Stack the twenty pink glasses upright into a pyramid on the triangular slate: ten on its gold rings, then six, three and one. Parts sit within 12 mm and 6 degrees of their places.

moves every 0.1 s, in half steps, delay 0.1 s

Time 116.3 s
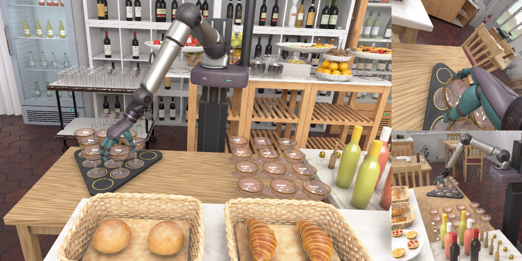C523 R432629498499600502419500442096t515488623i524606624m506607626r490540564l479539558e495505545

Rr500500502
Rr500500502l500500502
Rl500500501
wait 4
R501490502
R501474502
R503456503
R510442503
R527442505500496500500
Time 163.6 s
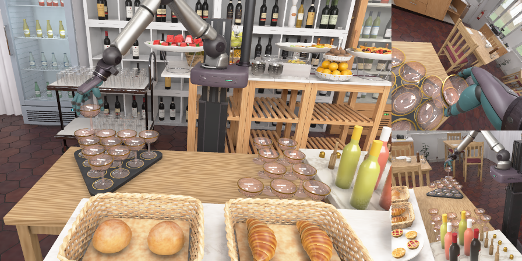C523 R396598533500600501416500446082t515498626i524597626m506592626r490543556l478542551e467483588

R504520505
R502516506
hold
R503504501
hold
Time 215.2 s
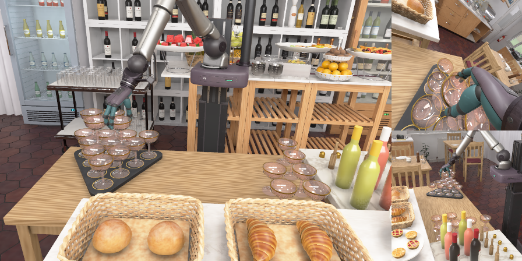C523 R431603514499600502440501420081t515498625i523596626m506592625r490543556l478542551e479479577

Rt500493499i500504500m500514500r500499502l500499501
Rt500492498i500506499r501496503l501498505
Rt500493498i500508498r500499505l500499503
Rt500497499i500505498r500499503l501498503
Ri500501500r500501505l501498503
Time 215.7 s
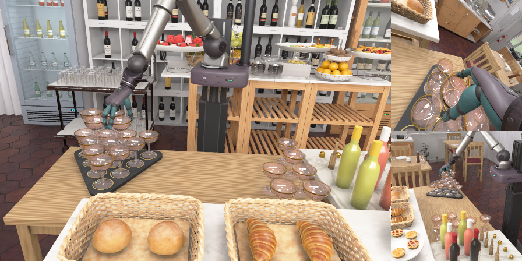C523 R431603514498600502440500420096t515487623i524605624m506607625r490541560l478540555e479479577

Rt500501500
Rr500501503
Rr500500502l500500502
hold
hold
Rr500499501l500501501
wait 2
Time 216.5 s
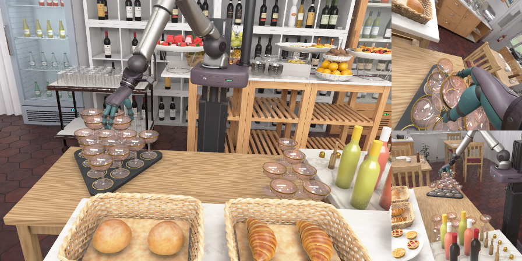C523 R431603514499600502440501420096t515488623i524605624m506607625r490540566l478539560e479479577

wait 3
R501490502
R501472502
R508458499
R524450496
R547454490499500498500
R576462480
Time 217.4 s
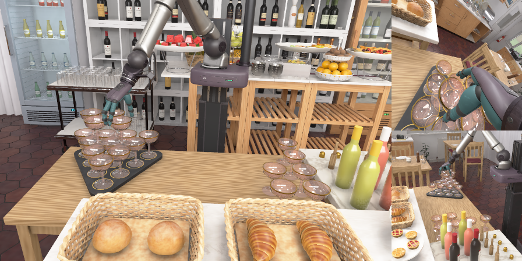C523 R433597513498600502440500420096t515488623i524605624m506607625r490540566l478539560e482475580

R603470473
R624474468500498500500
R638478465
R644482463
R646490464500498500500
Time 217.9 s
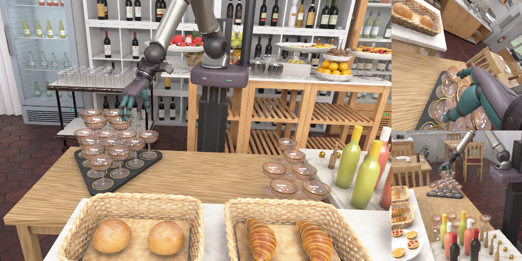C523 R452591508499600501440501420096t515488623i524605624m506607625r490540566l478539560e499469574

R647498466
R646510469
R645522471500496500500
R643534474
R643544478
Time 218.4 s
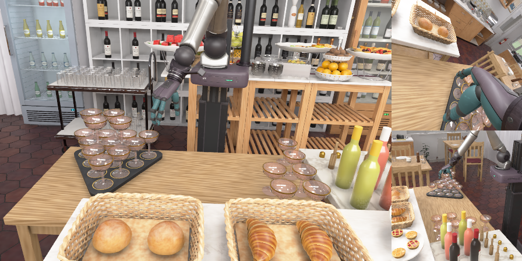C523 R484592500499600501441501419096t515488623i524605624m506607625r490540566l478539560e532470564

R640550481498498501500
R640552483497496499500
R640550483
R640546483
R642542483500498500500
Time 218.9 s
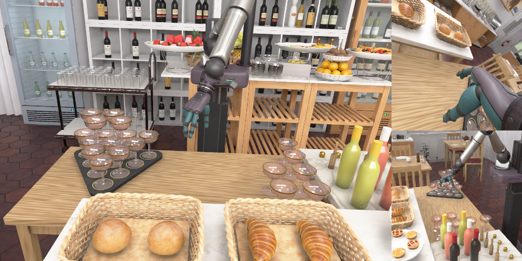C523 R510602496499600500443500418096t515488623i524605624m506607625r490540566l478539560e554479561

R643536480500498500500
R645532477500496500500
R644528476e595556537
R644526476e585556536
R644526476e576558537
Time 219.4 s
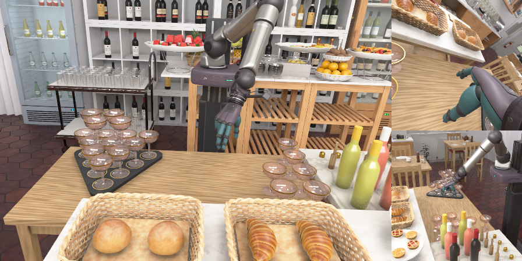C523 R539609491499600501444500417096t515488623i524605624m506607625r490540566l478539560e578491566

R641528474497498499500e571562535
R638530476e562566527
R627534477e554566522
R609538479500498500500e545566514
R581540485e534562507
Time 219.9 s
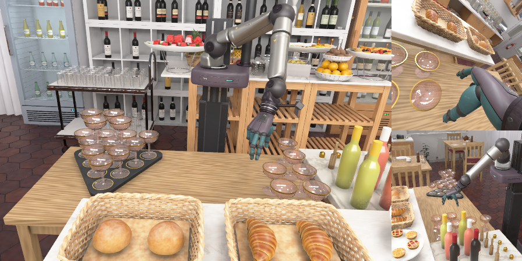C523 R568616485500600500445500417096t515488623i524605624m506607625r490540566l478539560e592503573

R552540491
R528530497
R511518501
hold
hold
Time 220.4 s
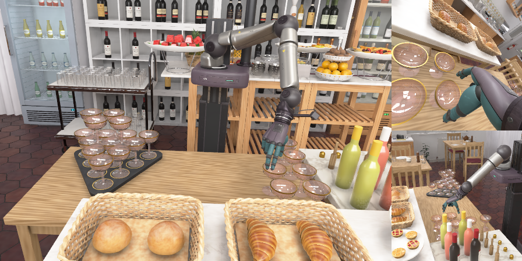C523 R579623483499600500445500416096t515488623i524605624m506607625r490540566l478539560e597513574

hold
hold
hold
R496498501
R494498502
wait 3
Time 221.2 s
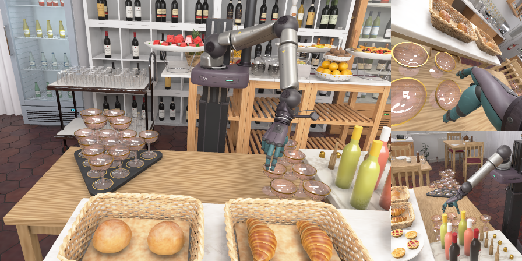C523 R579623483500600500446500416096t515488623i524605624m506607625r490540566l478539560e597513573

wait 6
R499514503
R501530502
R501542502
R501544502
R501538502
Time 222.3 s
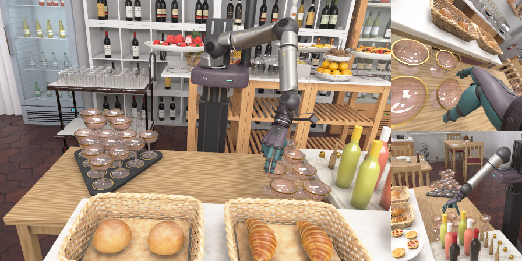C523 R579628482499600500445500416096t515488623i524605624m506607625r490540566l478539560e598517572

R499530503
R499518503
hold
hold
hold
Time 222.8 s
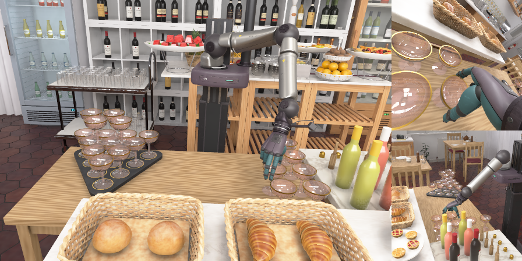C523 R579633482499600500446500416096t515488623i524605624m506607625r490540566l478539560e598521572

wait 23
Rt500508502i500494501m500495500
Rt500511502i500493501
Ri500493500m500495500
Rt500505500i500495500m500495500
Rt500498500i501500500m500495500
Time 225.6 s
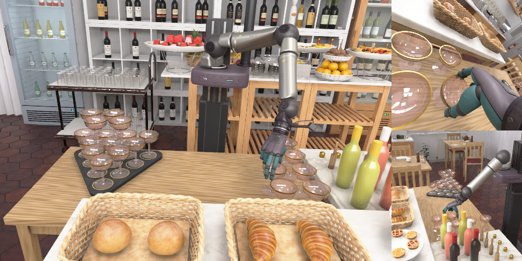C523 R579633483500600500446500416087t515497624i523597625m506601625r490540566l478539560e598521572

Rt500498500i500501500m500495500
Rm500495500
Rm500495500
Rm500495500
Rm500495500
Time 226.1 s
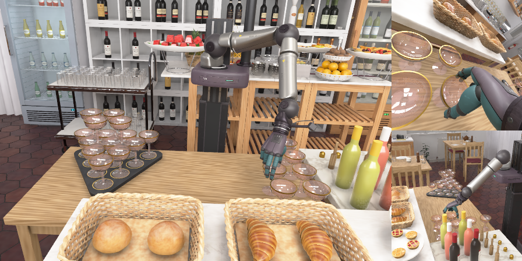C523 R579633483499600500446500416085t515495624i524598625m506592625r490540566l478539560e598521572

Rm500495500
Rt500505501i500497501m500499500
Rt500514502i500493501m500496500r500500498l501500498
Rt501522502i500489501m500492499r500500497
R496496501t501521501m500490499r500500497l501500497
R490488501t500520501i499491501m500488499r500500497
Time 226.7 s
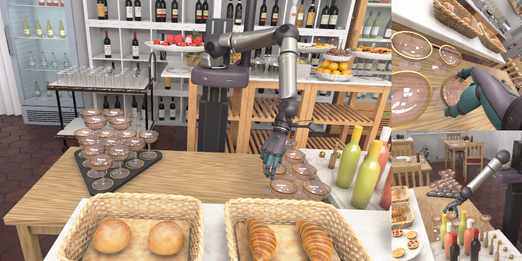C523 R579633483499600500446500416077t515500625i524594626m506591625r490540563l479539557e598521572

R477476502i499491501r500500497l501500497
R456466502499502498500r500500497
R434460504499504498500t500518501r500500497l500500498
R408456502500508500500r500500497l500500498
R387456503500510500500
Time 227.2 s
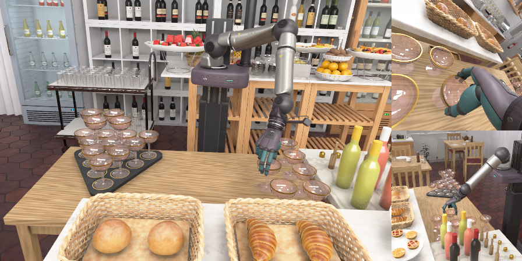C523 R570627483500600500444500417077t515500625i524594626m506591626r491540559l479539554e595514569

R374456503500512500500r499501498l500501498
R364458505500514500500
R362458504500516500500
R360460504500518500500r500502499l500501499
R360462504500518500500
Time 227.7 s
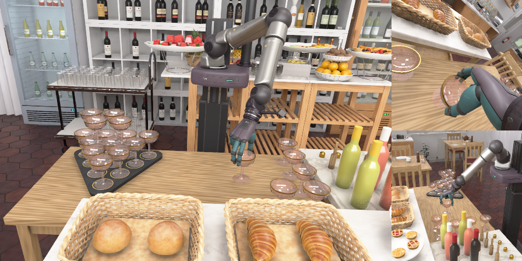C523 R544619483500600500436500423077t515500625i524594626m506591626r490541557l479541552e583503562

R360464506500518500500
R360464506500518500500
R360464506498520501500
R360464506498520501500
R360464506500520500500
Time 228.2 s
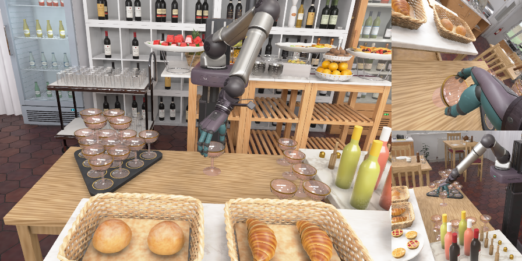C523 R515612484500600500426500432077t515500625i524594626m506591626r490542556l478541551e568496554

R360466504501520502500
R360466504500520500500
R360466506500520500500
R360464506500520500500
R359464509500520500500
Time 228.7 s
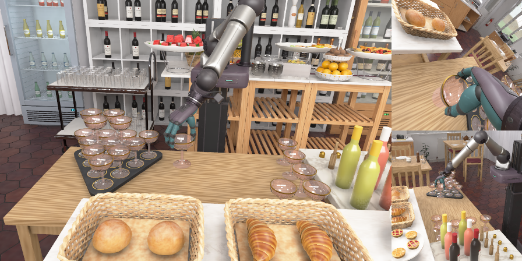C523 R487606485500600500418500443077t515500625i524594626m506591626r490542556l478541551e550491549

R361464508498520501500
R359464509498520501500
R361464508498518501500
R359464509500518500500
R360464512500518500500
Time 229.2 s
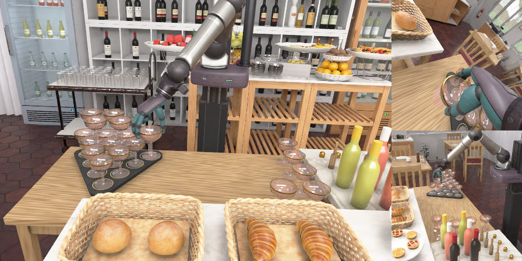C523 R462600486500600500411500454077t515500625i524594626m506591626r490542556l478541551e535489547

R361464514500518500500
R362466516500516500500
R367470521501514502500
R377476524499512503500
R397492527498510501500
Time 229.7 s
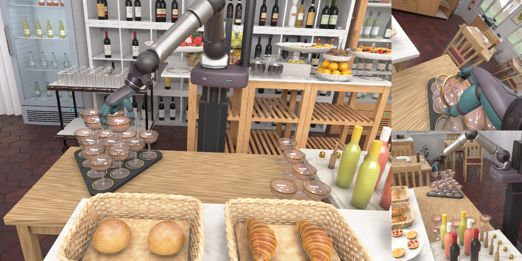C523 R434593488500600500407500464077t515500625i524594626m506591626r490542556l478541551e517490547

R417508529498508501500
R441522525
R464526517
R482520508
R493512505
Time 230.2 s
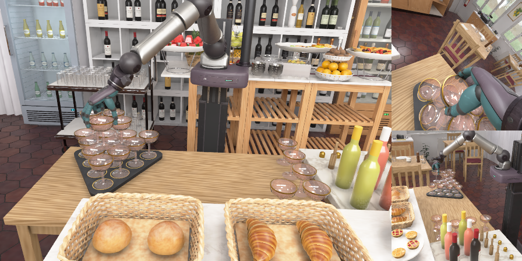C523 R419597493500600500405500468077t515500625i524594626m506591626r490542556l478541551e504494547

hold
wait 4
R503496503
hold
hold
hold
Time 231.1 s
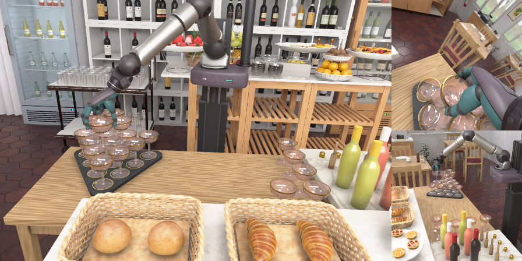C523 R419597493500600500405500468077t515500625i524594626m506591626r490542556l478541551e504495547

hold
R501508502503500501500t499517501i498490501r500501499l500501500
R501518502504500501500
R503524503
R503526501503500501500
R501522504
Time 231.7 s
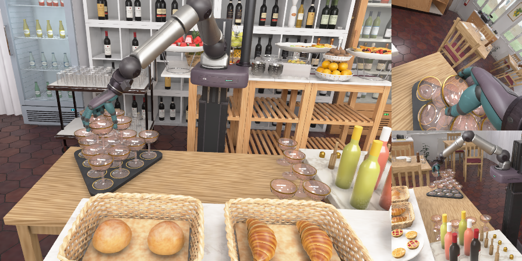C523 R420601493499600502405500468077t515500625i523594625m506591626r490543556l478542551e504497545

R501516502
hold
R501504502
hold
hold
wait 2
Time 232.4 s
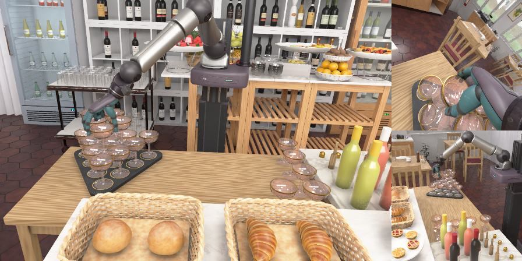C523 R420603493499600502405499468077t514500625i523594625m506591626r490543556l478542551e505499544

R499500504
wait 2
R501502502t500509501i500495501m500494500
Rt499500500i500499500m500499500
Rt500498500i500502500m500502500
Rt500497500i500504500m500504500
Rt501492499i500510499m500515500r500499502l500499501
Rt501491498i500510498r500496503l501498505
Rt501492498i500506499r500498506l500499503
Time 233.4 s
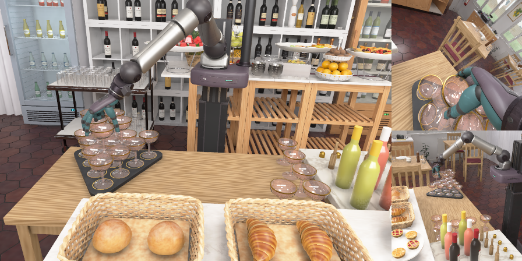C523 R420603493499600502405500468096t515491624i524603625m506602626r490542557l478541552e504499544

Rt500497499r500499504l501499505
Rr500500503l501499504
Rr500500502
Rt500501500i500499500r500500502l500500502
Rr500500502l500500502
Rr500500502
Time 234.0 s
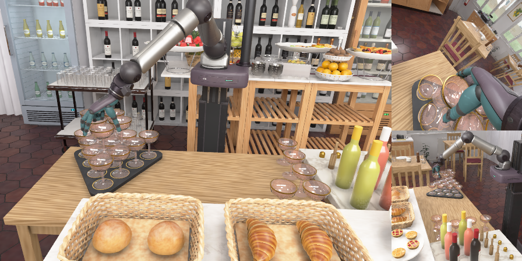C523 R420603493499600502405499468096t515487623i524606624m506607626r490540563l479539558e504499544

Rr500500502
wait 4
R501488504
R501472504
R505454502
R513444500
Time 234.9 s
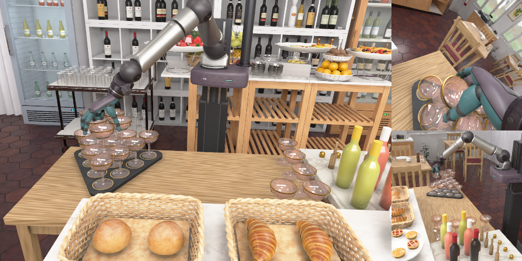C523 R420602493499600502405499468096t515488623i524606624m506607626r490540566l479539560e505498545

R530446494500496500500
R556458489500488500500
R586472481500480500500
R614484473500472500500
R631496469499466498500
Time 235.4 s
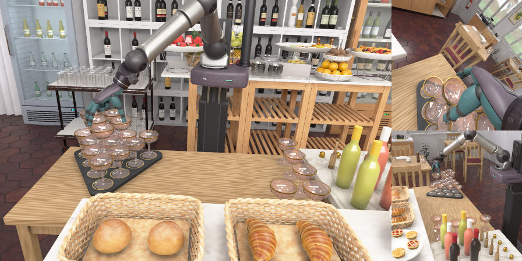C523 R427593492499600501407499464096t515488623i524606624m506607626r490540566l479539560e510491548

R641504468499460498500
R643510467501456497500
R643514467502454499500
R643518467499452498500
R639520469499450498500
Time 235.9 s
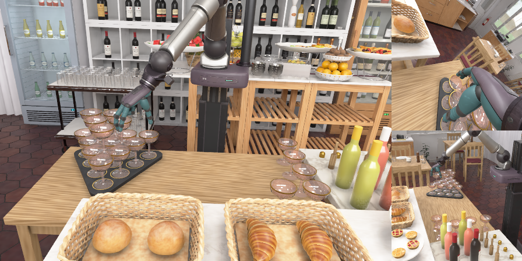C523 R455594485499600502420500440096t515488623i524606624m506607626r490540566l479539560e521483551

R634520471499450498500
R629520470499450498500
R627522471499450498500
R626522471499450498500
R622524473499450498500
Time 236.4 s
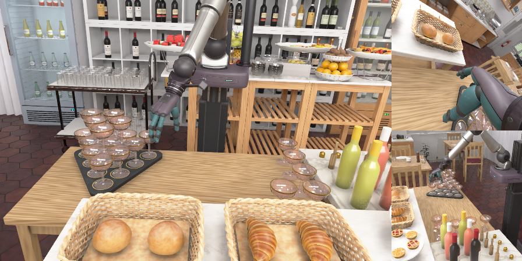C523 R485598477499600501449500414096t515488623i524606624m506607626r490540566l479539560e524481554

R620526473499450498500
R620528473499450498500
R620528473499450498500
R622526473499450498500
R622528473499450498500
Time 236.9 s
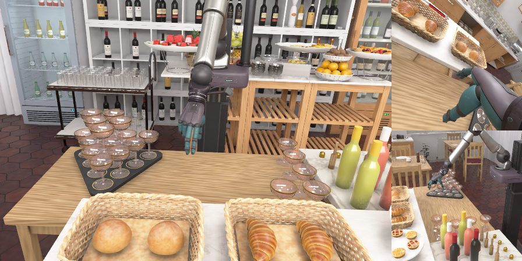C523 R509604471499600501482501402096t515488623i524606624m506607626r490540566l479539560e521483551

R624528472499448498500
R626530471499450498500
R630530472499450498500
R634532471499450498500
R636532470497450499500
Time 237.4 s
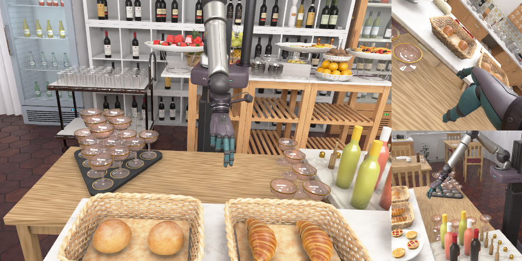C523 R535611464499600501517501401096t515488623i524606624m506607626r490540566l479539560e517492546

R638534469497452499500
R638536469497456499500
R636536470499460498500e506594456
R626534471499464498500e512594460
R610530475499470498500e518586466
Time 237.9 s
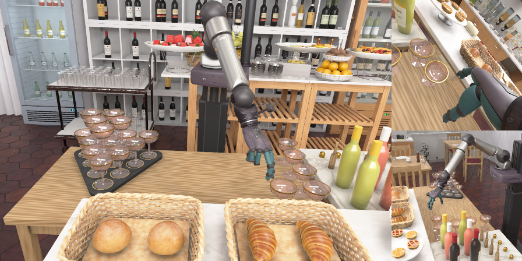C523 R563618457499600501548501412096t515488623i524606624m506607626r490540566l479539560e518508537

R586526481497478499500e525570474
R566522488
R542516494
R523508498499498498500
hold
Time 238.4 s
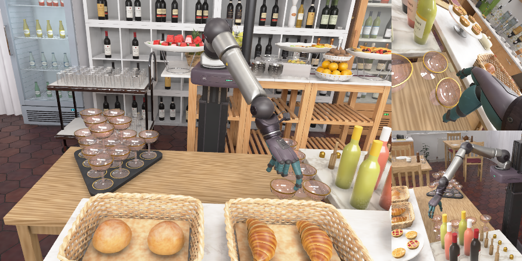C523 R579623453500600500558500418096t515488623i524606624m506607626r490540566l479539560e523518534

R501498502
hold
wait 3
R497496503
hold
R496496501
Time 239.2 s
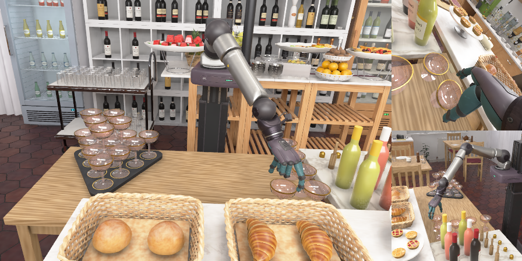C523 R579623453500600500558500419096t515488623i524606624m506607626r490540566l479539560e522518534

hold
hold
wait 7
R499514503
R498530501
R498544501
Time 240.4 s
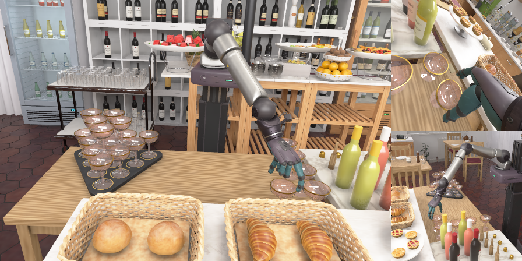C523 R579625453500600500558500419096t515488623i524606624m506607626r490540566l479539560e522520533

R498544501
R499538503
R499528503
R499518503
hold
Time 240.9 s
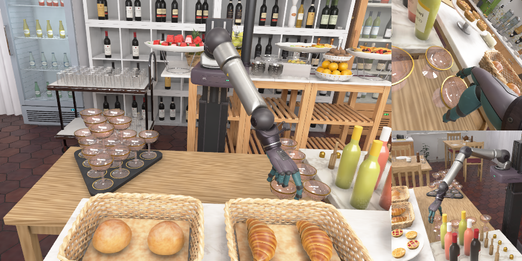C523 R579633453500600500558500419096t515488623i524606624m506607626r490540566l479539560e523526532

hold
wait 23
Rt500511502i500490502m500495500
hold
Rt500509501m500496500
Rt500501500i500496500m500496500
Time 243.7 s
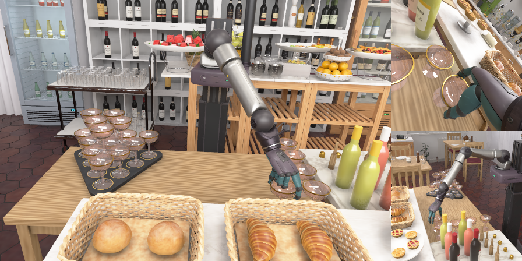C523 R579633453500600500558500419088t515497624i524597626m506602626r490540566l479539560e523526532

Ri500501500m500496500
Rm500496500
Rm500495500
Ri500501500
Rm500495500
Rm500495500
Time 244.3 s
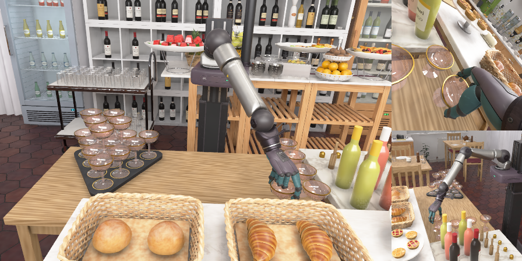C523 R579633453500600500558500419085t515496624i524599626m506594626r490540566l479539560e523526532

Ri500501500m500495500
Rt500503501m501500500
Rt500511502i500496501m500497500r500500499l500500499
Rt500519501i499491501m500493499r500500497l500500497
Rt500522500i499490501m500489499l501500497
Rm500488499r500500497
R495490504i500491501m500487498r500500497l501501498
